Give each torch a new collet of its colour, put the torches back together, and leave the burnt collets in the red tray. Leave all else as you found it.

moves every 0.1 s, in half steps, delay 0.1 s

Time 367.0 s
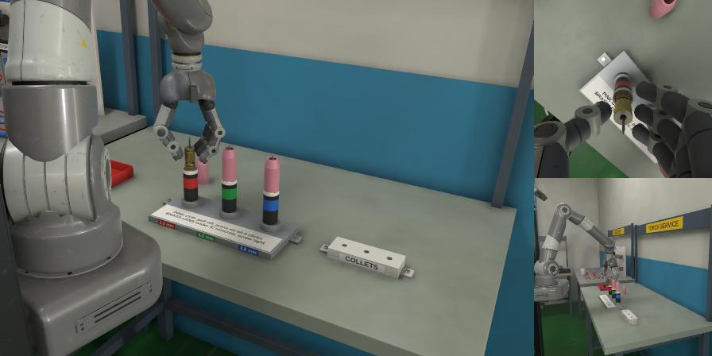C525 R463606516500600500586500551028t500474676i530524678m500525678r470524678e438481438

R500498500500400500500
R500500500500400500500e504500499
R500500500500400500500
R500500500498400501500
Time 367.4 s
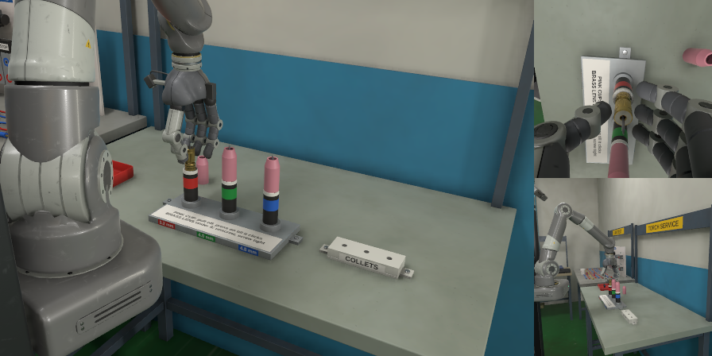C525 R463606516500600500526500597028t500474676i530524678m500525678r470524678e439481437

R502500499498398501500
R500500500501400502500
R500498500501400502500
R500498500500400500500
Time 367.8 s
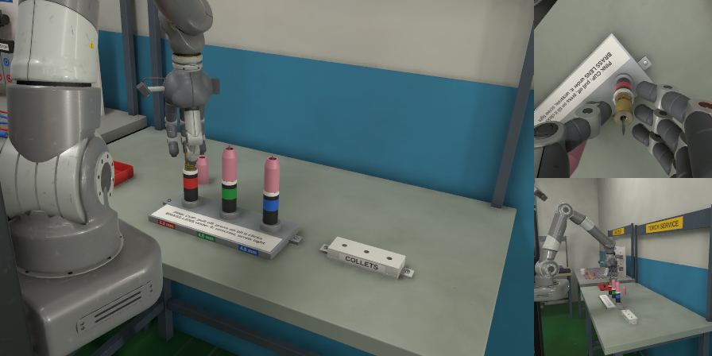C525 R463606516500600500451500587028t500474676i530524678m500525678r470524678e442481437

R500500500500400500500
R500500500500398500500
R500500500500398500500
R500500500500400500500
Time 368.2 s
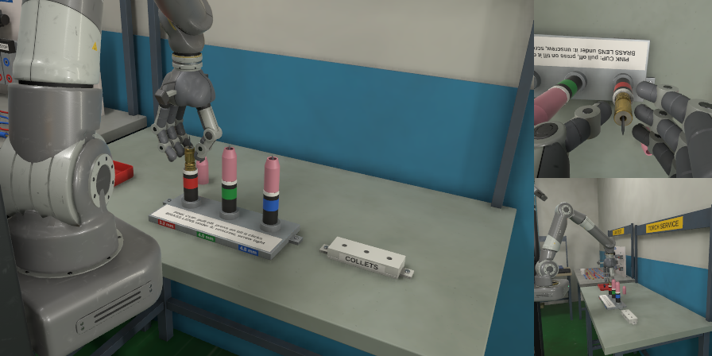C525 R463605516500600500407500536028t500474676i530524678m500525678r470524678e444481436

R500500500500400500500
R500500500500402500500
R500500500500430500500
R500500500500472500500
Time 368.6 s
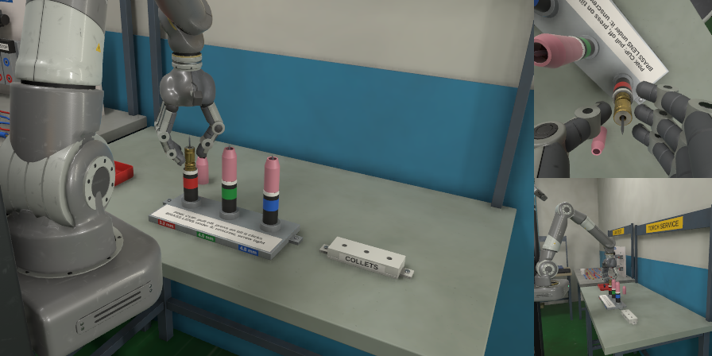C525 R463605516500600500410500456028t500474676i530524678m500525678r470524678e447481436

hold
hold
Rt500505500i500495500m500494500r500495500
Ri500497500m500496500r500497500
R503500500t500508498i500496499m500496499r500496499
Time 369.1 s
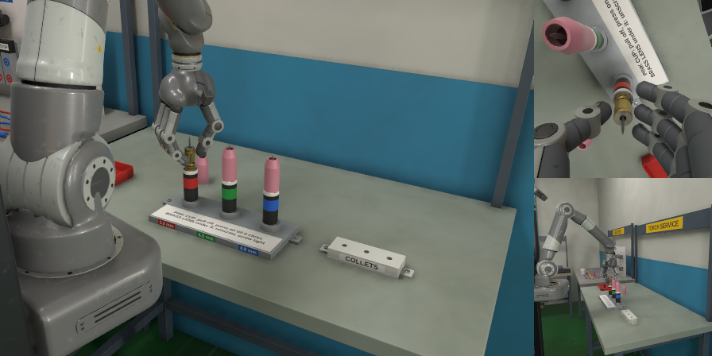C525 R463605516500600500413500450023t500476676i530522678m500522678r470522678e447481436

R504500502500502500500t500502500i500497500m500497500r500497500
R504500502t500498500i500496500m500499500r500496500e492500503
R504500502500504500500m500499500
R503500500500514500500i500496500r500496500
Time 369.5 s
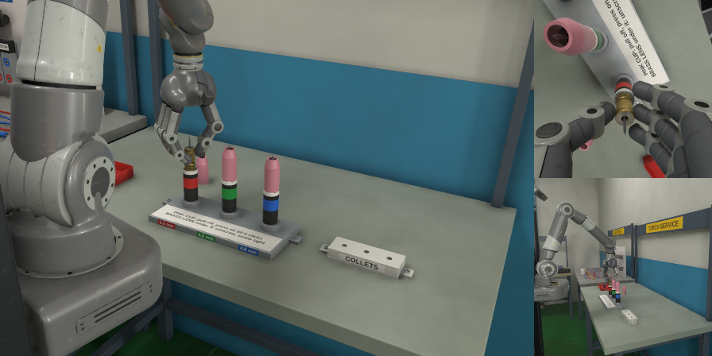C525 R463605516500600500413500451021t500478675i530518678m500522679r470518678e446481437

R504502499500530500500t500500501i500499500r500499500
R502500499500560500500t500515495i500494498m500490497r500494498
R502500499500588500500t500528488i500488495m500482494r500487495
R503500498500600500500t500533482i500484493m500478492r500484493
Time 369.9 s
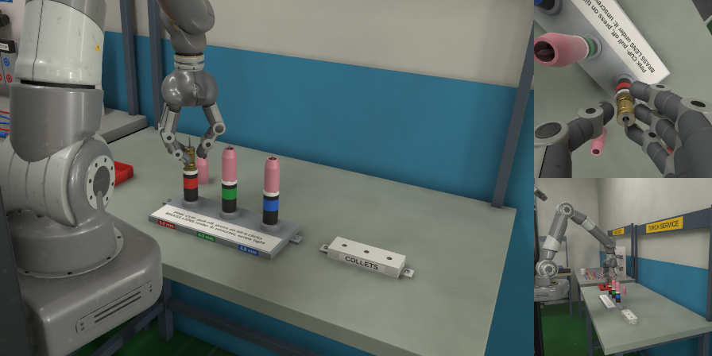C525 R464606516500600500403500475020t500479675i530515677m500523679r470515677e445481437

R499500496500600500500t500527485m500477491
R495500497500600500500t500527485i500491497m500471489r500492497
R494498499499600498500t500525486i500496499
R494498499499600498500t500526486m500470489
